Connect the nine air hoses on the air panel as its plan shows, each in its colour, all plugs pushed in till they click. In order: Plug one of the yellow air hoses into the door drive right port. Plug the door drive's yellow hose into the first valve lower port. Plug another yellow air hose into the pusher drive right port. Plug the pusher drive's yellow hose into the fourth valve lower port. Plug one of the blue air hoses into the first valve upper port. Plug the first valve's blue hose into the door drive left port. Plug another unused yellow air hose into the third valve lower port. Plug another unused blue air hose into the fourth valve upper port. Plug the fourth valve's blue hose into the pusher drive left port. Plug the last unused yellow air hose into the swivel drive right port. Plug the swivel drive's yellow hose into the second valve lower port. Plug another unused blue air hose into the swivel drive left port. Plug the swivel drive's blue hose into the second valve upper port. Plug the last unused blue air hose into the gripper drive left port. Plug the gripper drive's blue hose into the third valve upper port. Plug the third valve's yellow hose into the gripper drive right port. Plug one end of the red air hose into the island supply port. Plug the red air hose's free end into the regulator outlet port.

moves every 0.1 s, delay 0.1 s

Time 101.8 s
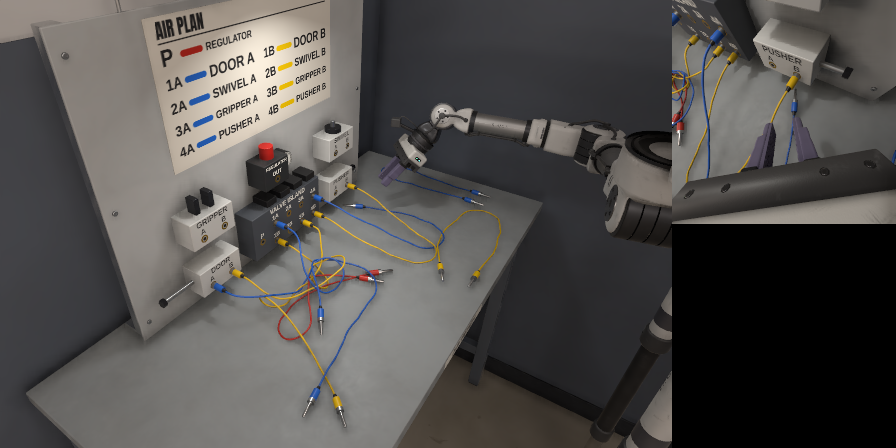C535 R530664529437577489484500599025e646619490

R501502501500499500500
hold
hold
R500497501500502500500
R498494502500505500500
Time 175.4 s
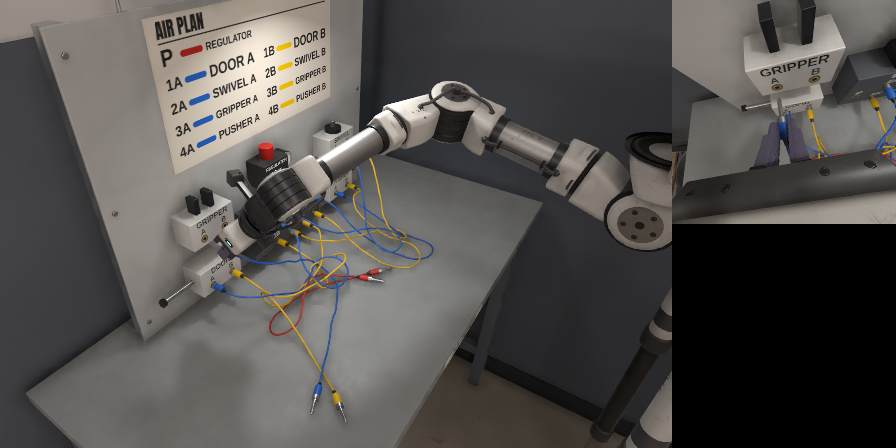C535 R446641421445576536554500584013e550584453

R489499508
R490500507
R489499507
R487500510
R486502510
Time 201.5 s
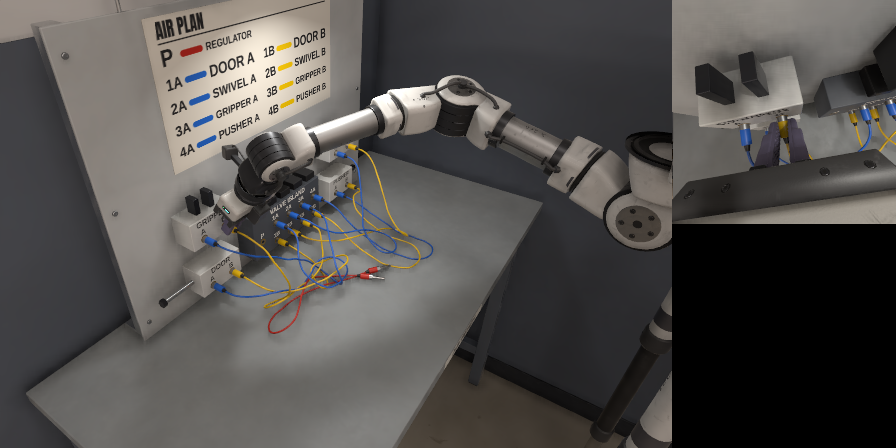C535 R444639438455584531556500583013e554582458

hold
hold
hold
hold
hold
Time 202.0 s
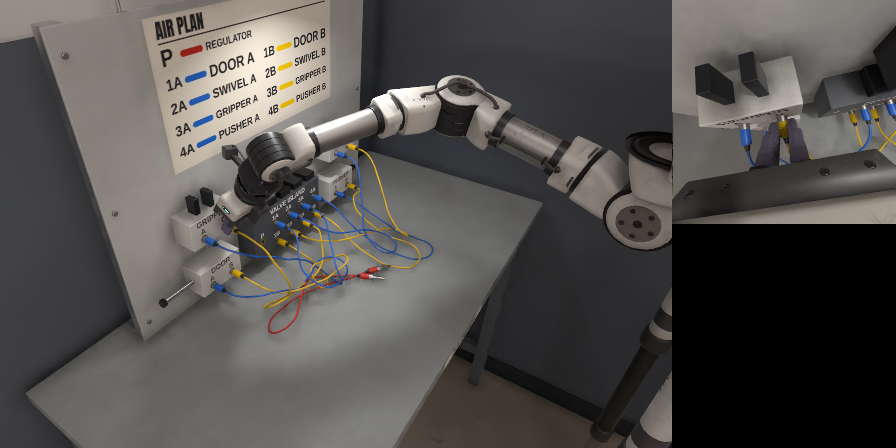C535 R444639438455584531556500583013e554582458

hold
hold
hold
hold
hold
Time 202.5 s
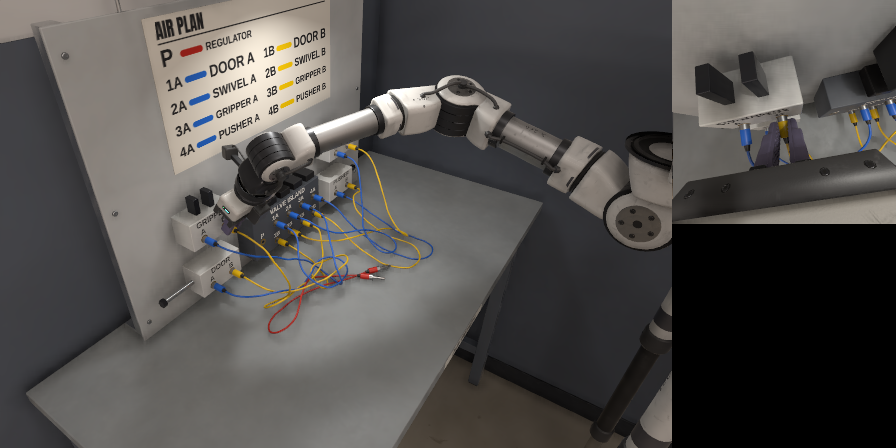C535 R444639438455584531556500583013e554582458

hold
hold
hold
hold
hold
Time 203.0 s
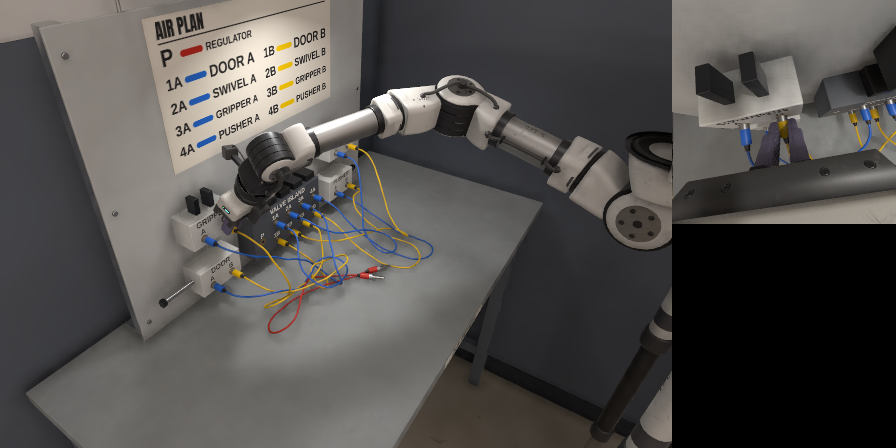C535 R444639438455584531556500583013e554582458

hold
hold
hold
hold
hold
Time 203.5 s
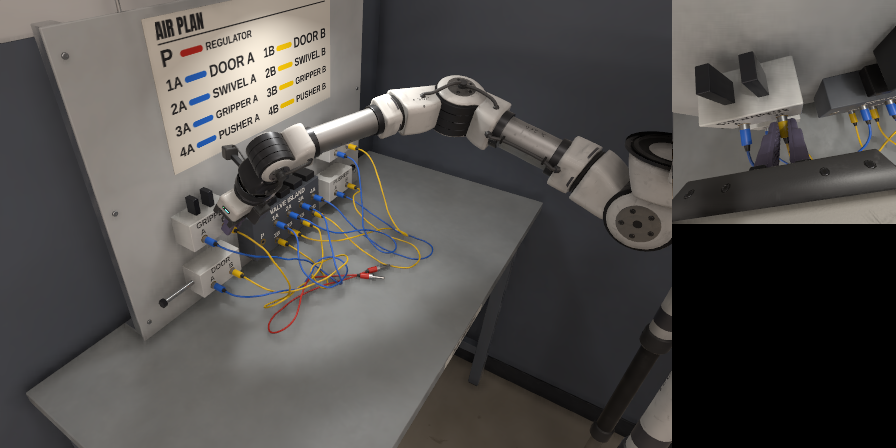C535 R444639438455584531556500583013e554582458

hold
hold
hold
hold
hold
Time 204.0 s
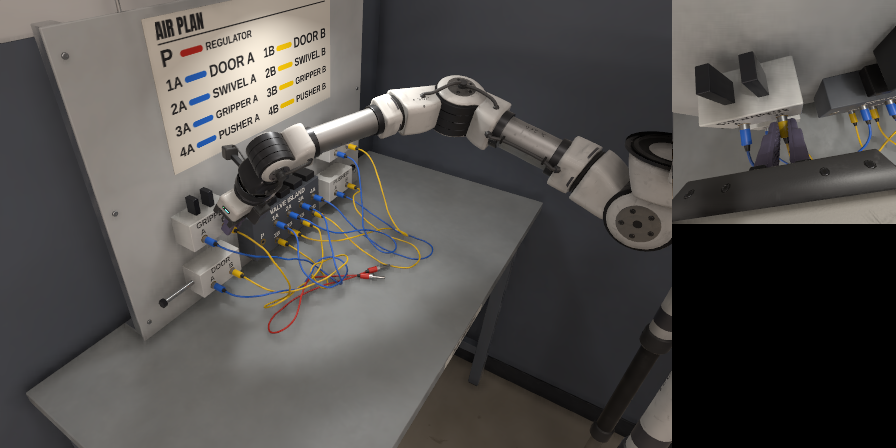C535 R444639438455584531556500583013e554582458

hold
hold
hold
hold
hold
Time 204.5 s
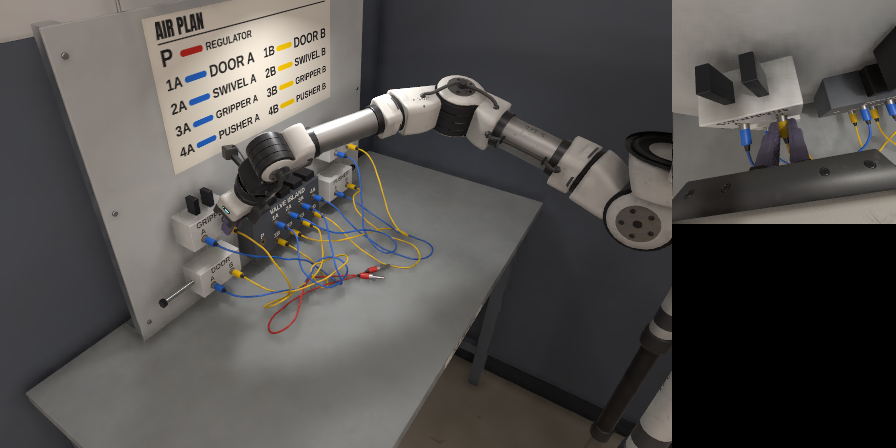C535 R444639438455584531556500583013e554582458

hold
hold
hold
hold
hold
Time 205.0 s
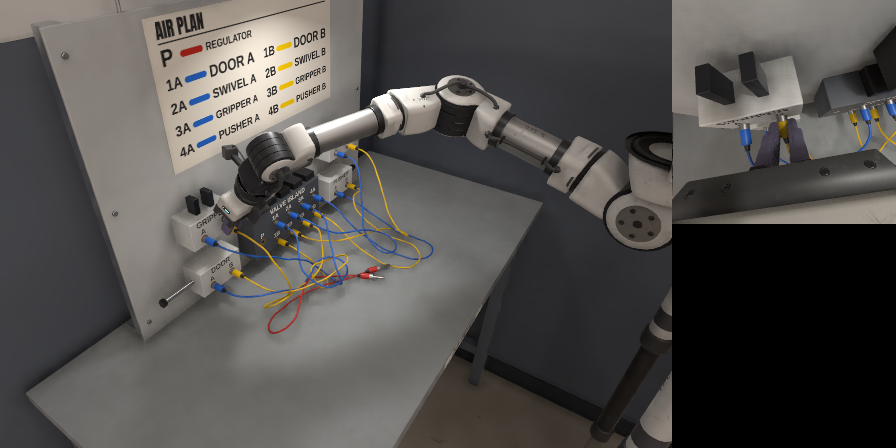C535 R444639438455584531556500583013e554582458

hold
hold
hold
hold
hold
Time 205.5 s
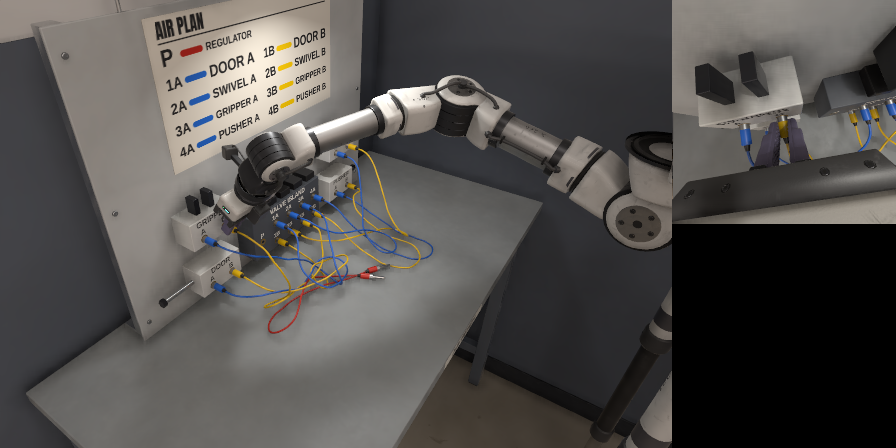C535 R444639438455584531556500583013e554582458

hold
hold
hold
R500500500500500500500
hold
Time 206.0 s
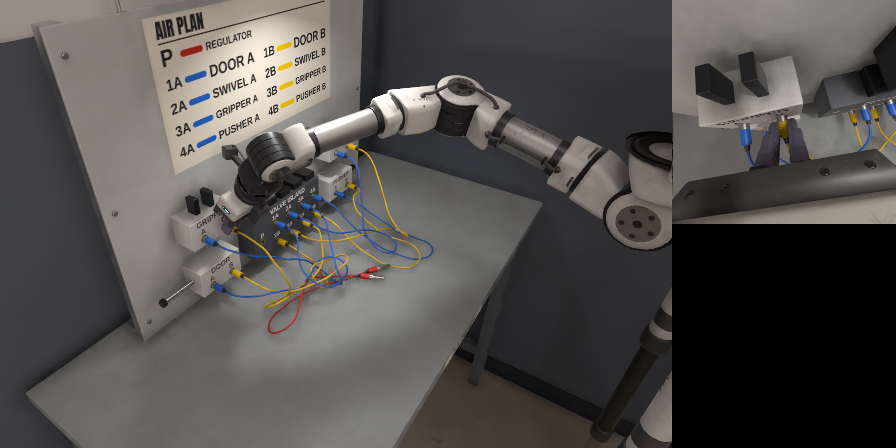C535 R444639438455584531556500583013e554582458

hold
hold
R500500500500500500514
R500500500500500500509
hold
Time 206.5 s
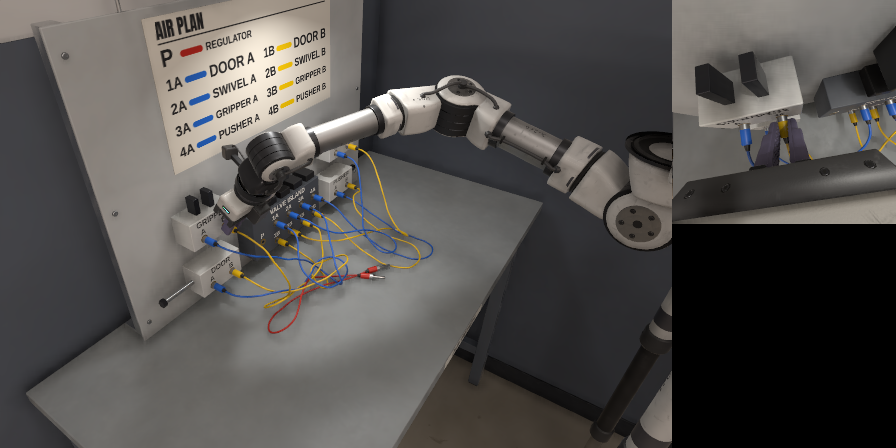C535 R444639438455584531556500583014e554583458

hold
R500500500500500500497
R503497498
R507494497500499500500
R513489494500495500500
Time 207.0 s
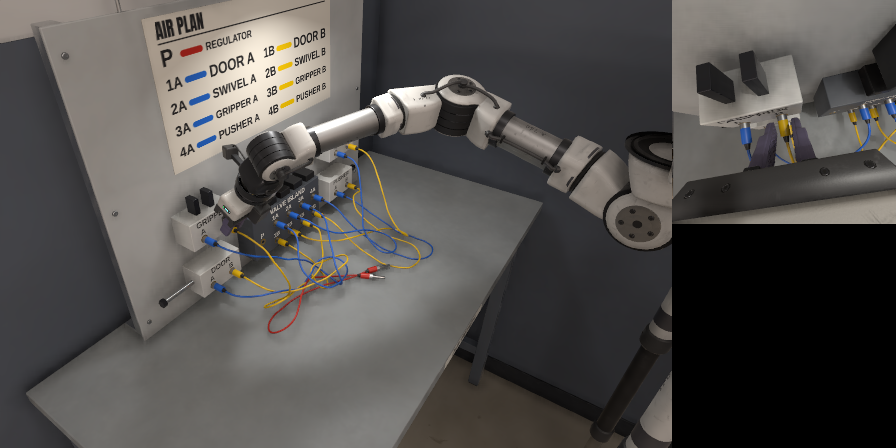C535 R446638438455584531555500583024e554581458

R520486492500489500500
R526486492500481500500
R529488494500475500500
R529492496499470500500
R528497498499466500500
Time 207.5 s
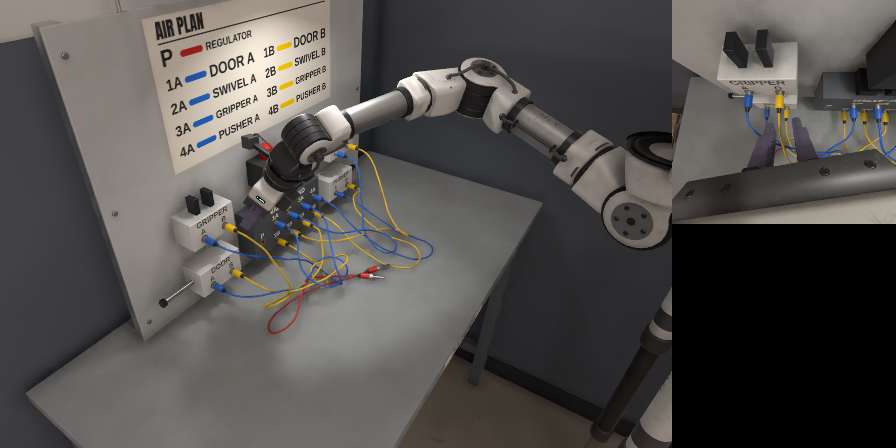C535 R458632434447584513524499597024e569577471

R527499501499465501500
R526500502499465501500
R526500502500465500500
R526501502500464500500
R526502503499465500500
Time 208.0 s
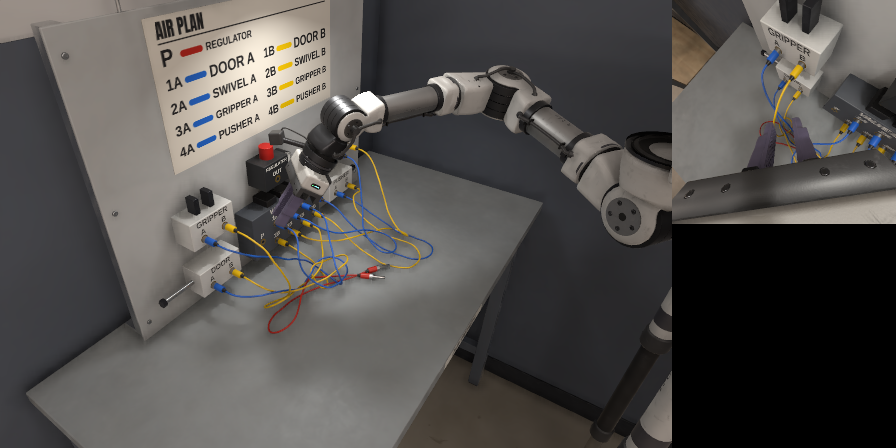C535 R472632435449583480462499593024e585587484

R526504503499465500500
R526507503499465500500
R526509502499465500500
R525512503499465500500
R525514503500465500500
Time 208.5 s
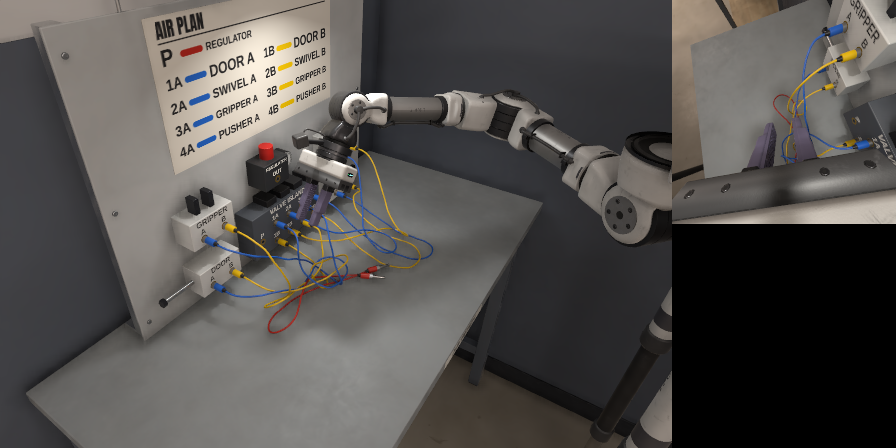C535 R487637437473583451412500548024e590602488

R525514503500465500500
R526514504500465500500
R526515504500465500500
R526515505500465500500
R525515505500465500500
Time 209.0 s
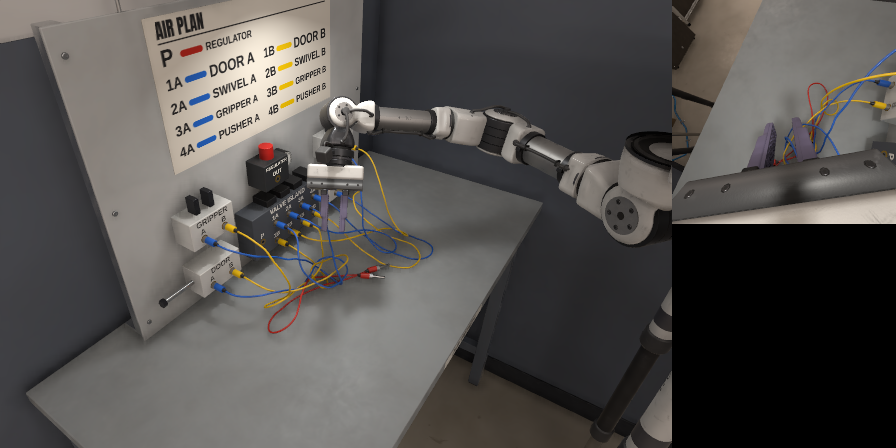C535 R499643439503583444400499494024e586609486

R525515506500465499500
R525515507500465499500e489490495
R524515508500465500500e491476497
R522514510500465500500
R520514511500465500500e486468492
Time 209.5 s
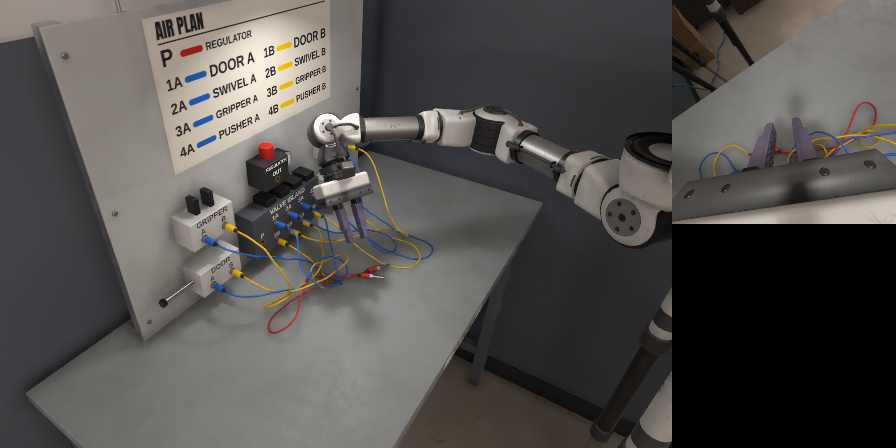C535 R511651443535583456423500437024e580605484

R516515514500466499500e485459489
R513515516500466500500e484462487
R506517518500465500500e481485486
R499519520500465500500e481500487
R494519520500469500500e479506487
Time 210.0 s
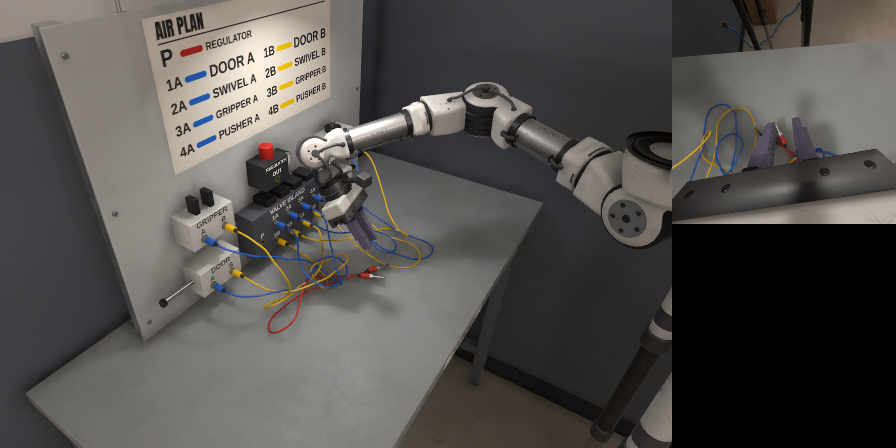C535 R516659452555582485474500404024e572593477

R491517519500473500500
R491512515501480500500
R493508510501487500500
R496504506500493500500
hold
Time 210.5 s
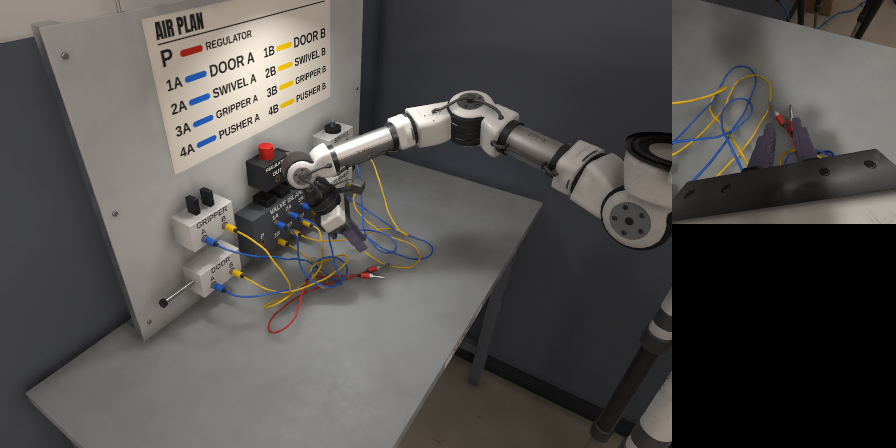C535 R513665458558582503505500400024e566595473

hold
hold
hold
hold
hold
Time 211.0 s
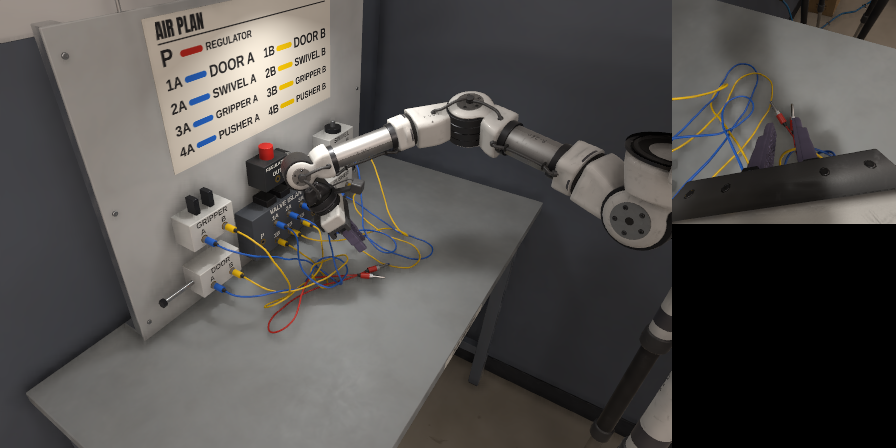C535 R513665459558582503506500400024e566595473

hold
hold
hold
hold
hold
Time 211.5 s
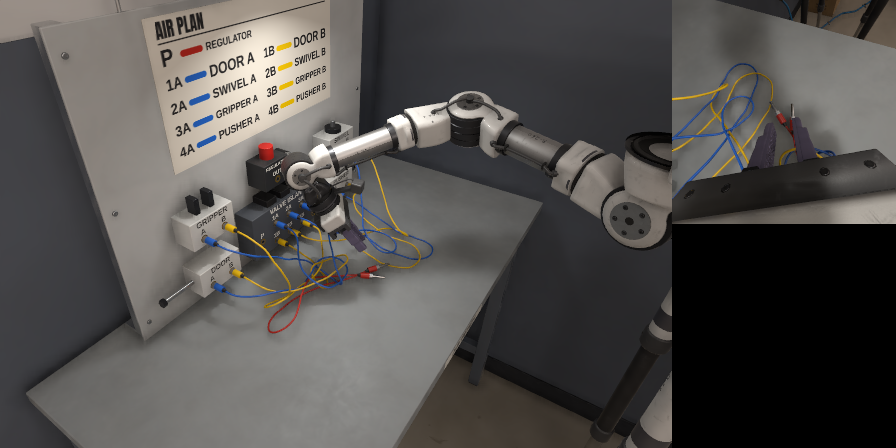C535 R513665459558582503506500400024e566595473

hold
hold
hold
hold
hold
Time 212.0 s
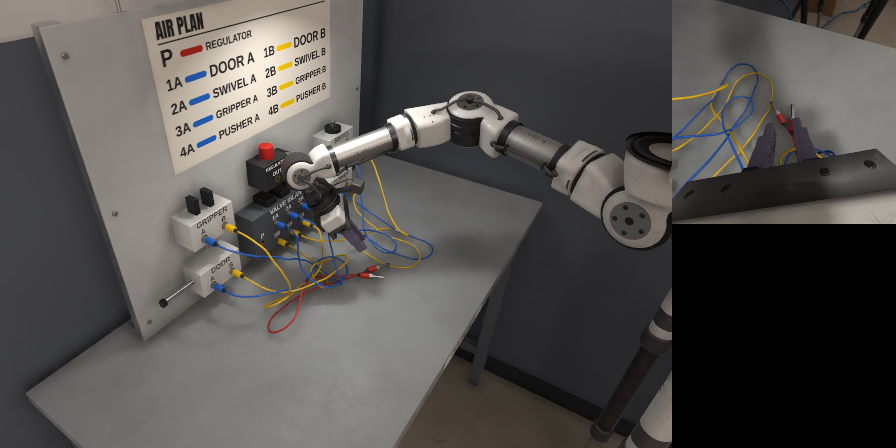C535 R513665459558582503506500400024e566595473

hold
hold
hold
hold
hold
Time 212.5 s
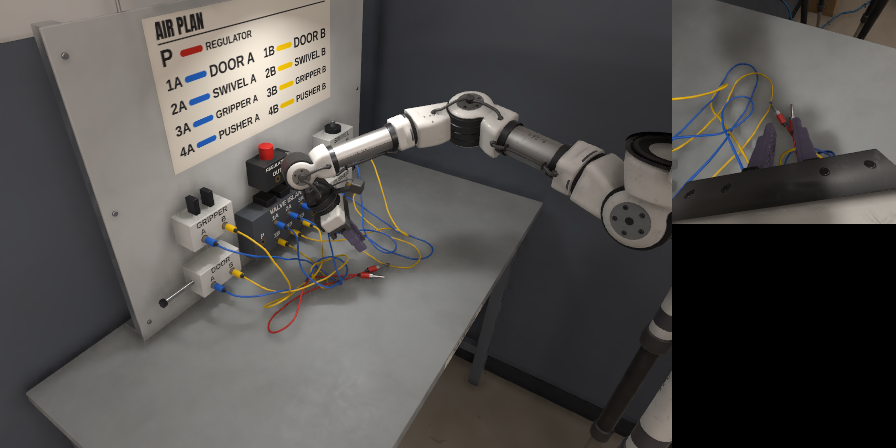C535 R513665459558582503506500400024e566595473

hold
hold
hold
hold
hold
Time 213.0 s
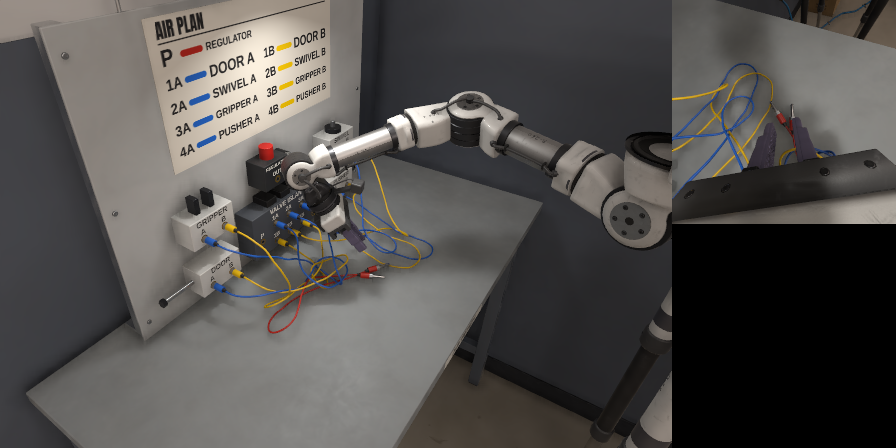C535 R513665459558582503506500400024e566595473

hold
hold
hold
hold
hold
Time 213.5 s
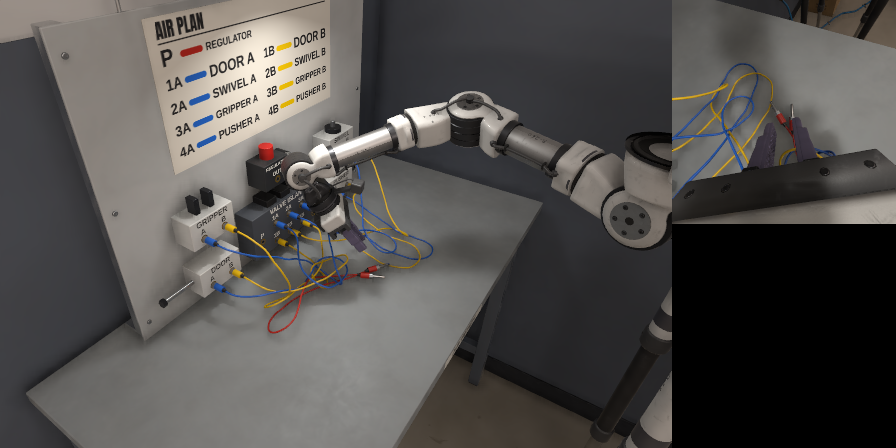C535 R513665459558582503506500400024e566595473

hold
hold
hold
hold
hold
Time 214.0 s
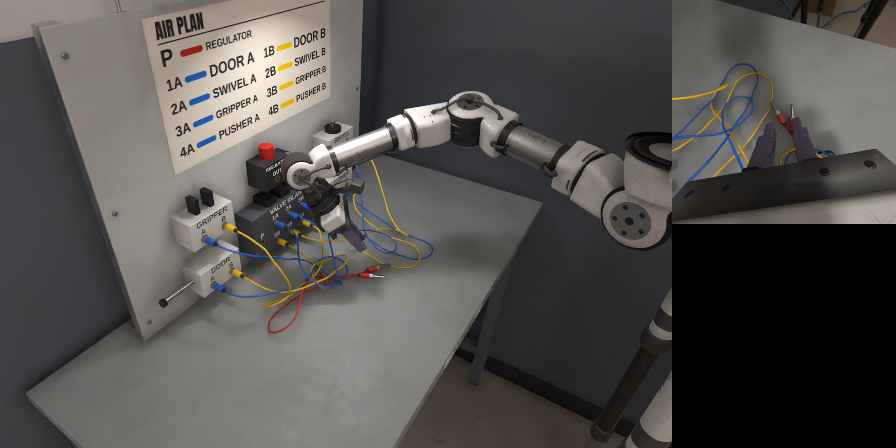C535 R513665459558582503506500400024e566595473

hold
hold
hold
hold
hold
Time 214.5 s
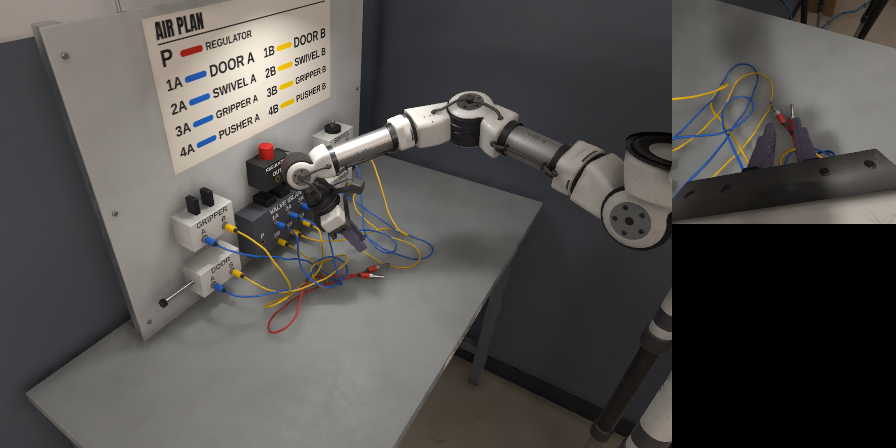C535 R513665459558582503506500400024e566595473

hold
hold
hold
hold
hold
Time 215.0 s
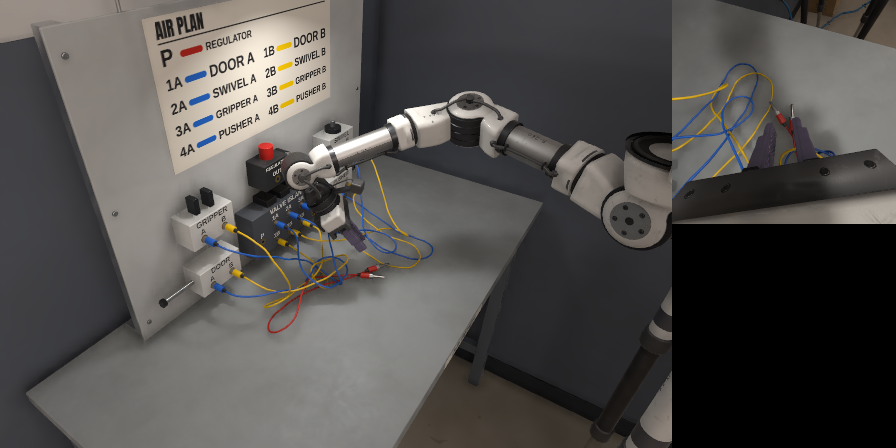C535 R513665459558582503506500400024e566595473

hold
hold
hold
hold
hold
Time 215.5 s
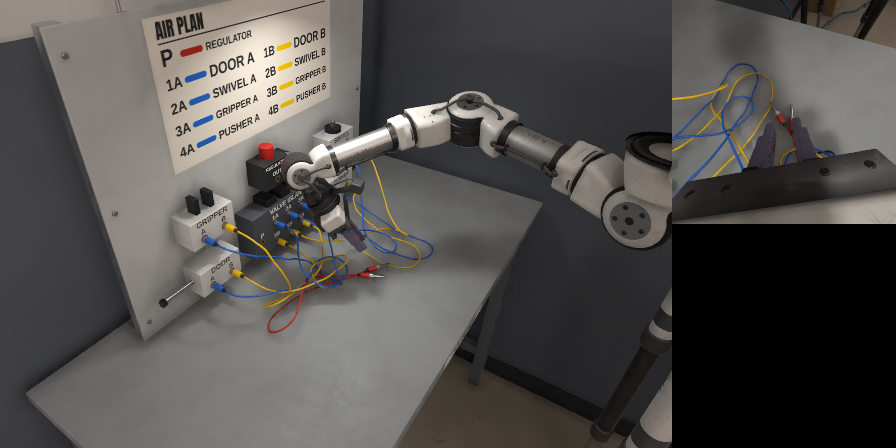C535 R513665459558582503506500400024e566595473

hold
hold
hold
hold
hold
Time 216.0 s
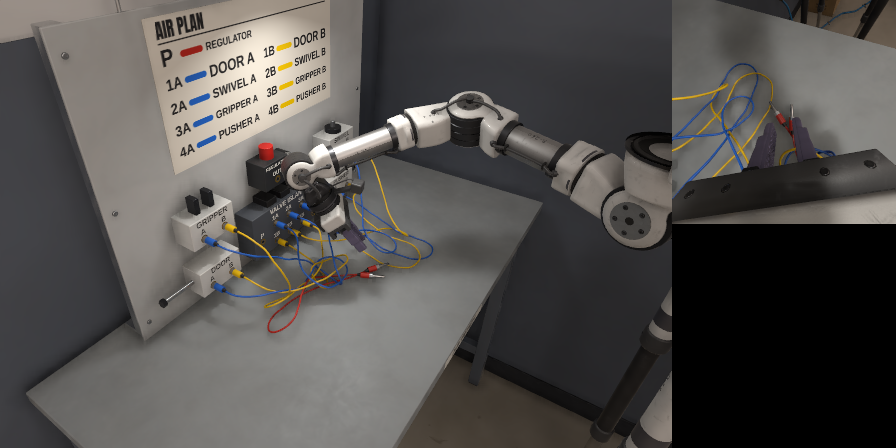C535 R513665459558582503506500400024e566595473

hold
hold
hold
hold
hold
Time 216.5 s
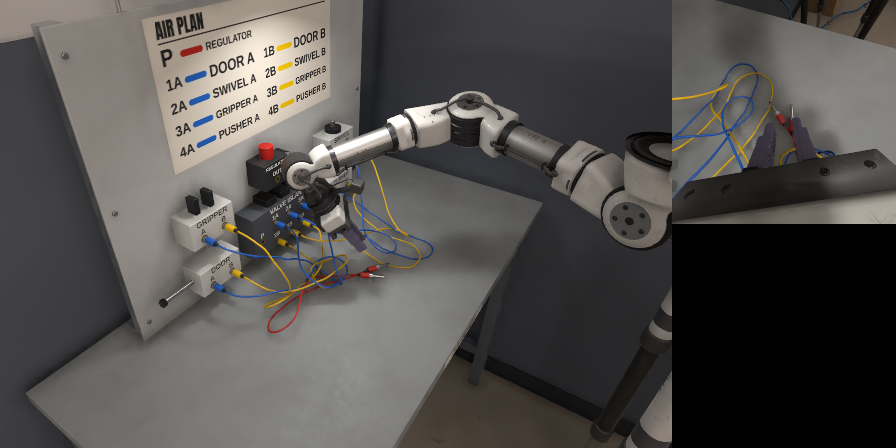C535 R513665459558582503506500400024e566595473

hold
hold
hold
hold
hold
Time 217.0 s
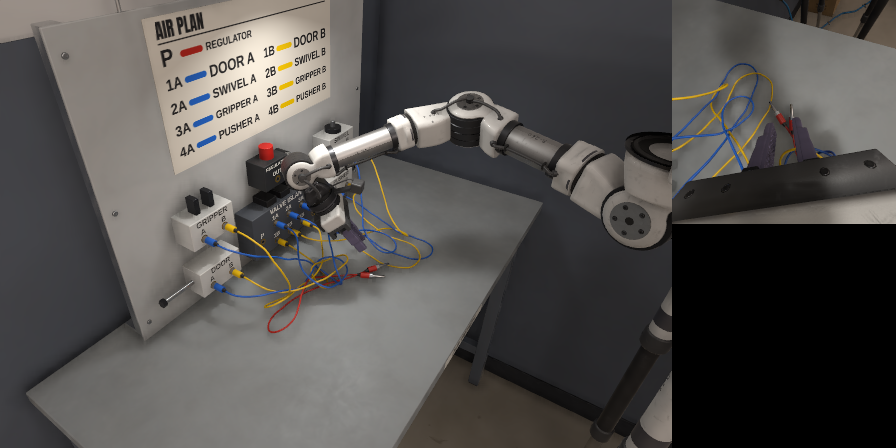C535 R513665459558582503506500400024e566595473

R508513504500497500500
R517526508500494500500
R523534510500493500500
R522531510500493500500
R516524507500495500500
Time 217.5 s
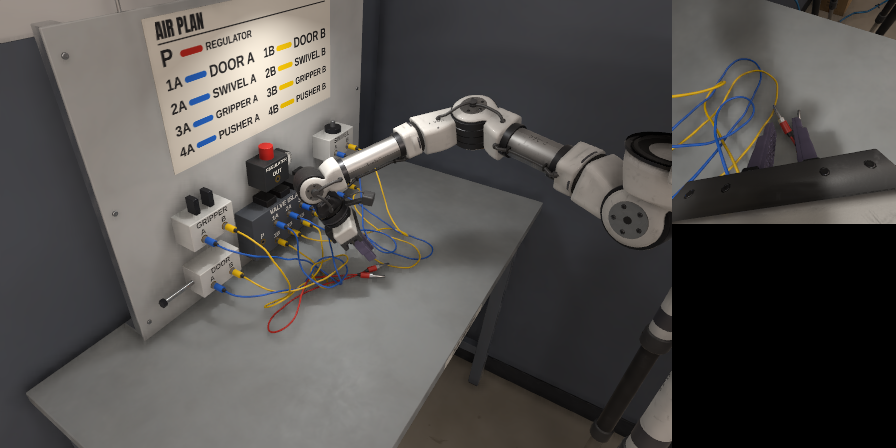C535 R521676462557582508515500401024e571599478

R510516504500497500500
R505514502
R503515501
R501512500
R499508500
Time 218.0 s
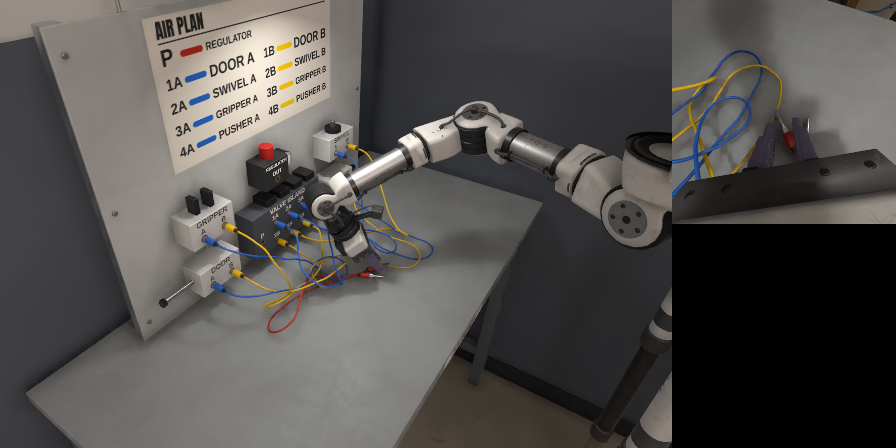C535 R524684464557581510517500402024e572603479

R496504499
R493503498
R493502498
R495502499
hold
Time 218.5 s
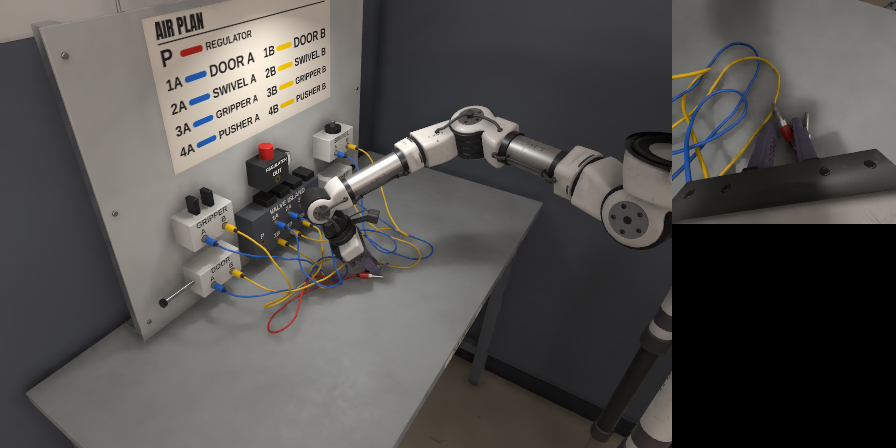C535 R521686463557581510517500402024e570605477

hold
R499502499500500501476
hold
hold
hold
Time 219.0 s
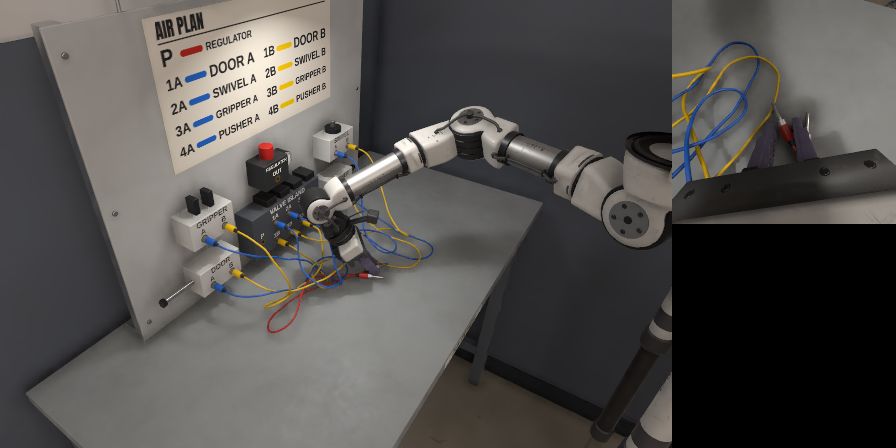C535 R521686463557582510517500401016e570605477

hold
hold
hold
hold
R501497500
R501492499500503500500
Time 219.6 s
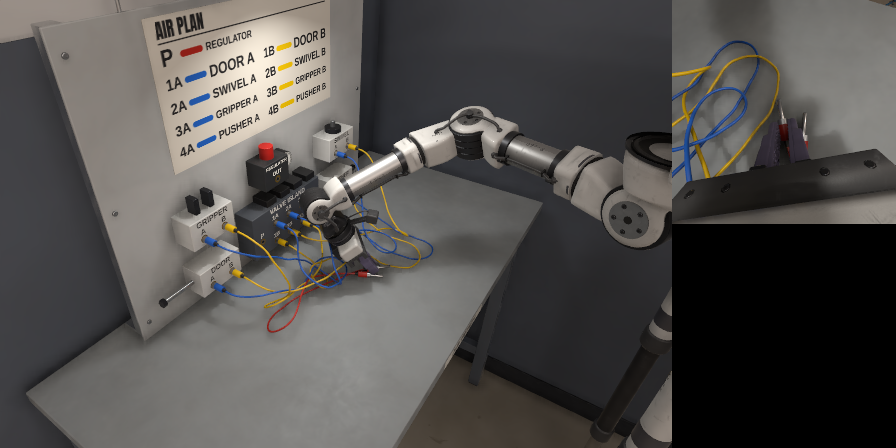C535 R521685463557582510517500402013e570604477

R502485498500509500500
R503480495500515500500
R504476493500522500500
R505475491500528499500
R505476490499532499500
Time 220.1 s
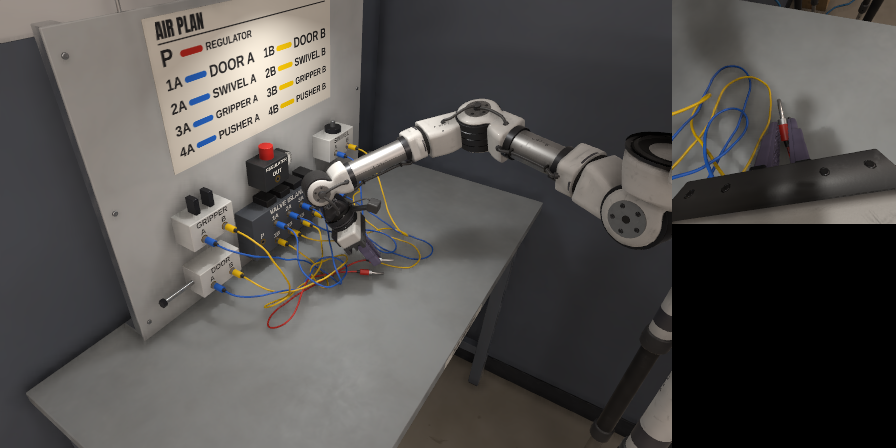C535 R522675460557582493487501401013e575601480

R503477490499534500500
R500477492500535500500e521489511
R498477493500535499500
R495478494499534499500
R492479495499534500500
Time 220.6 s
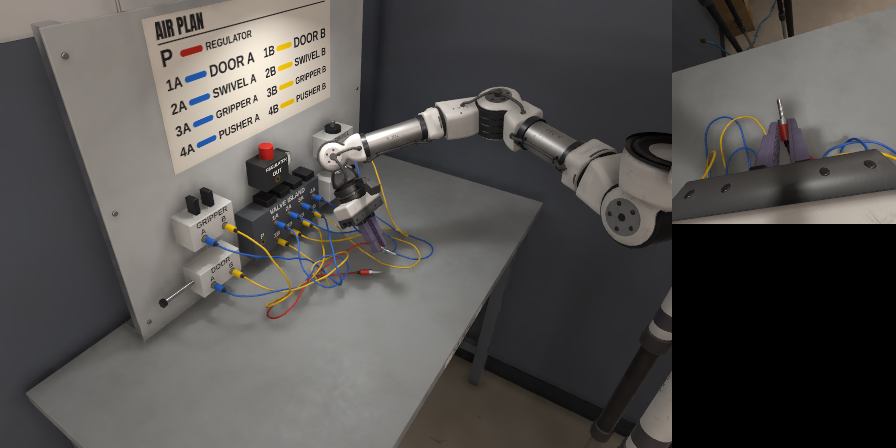C535 R522664456543582461432500427013e586596486

R487482495500534500500
R483485495500534500500
R478490494500534500500
R475493494500534500500e515493504
R473494494500535500500e513491503
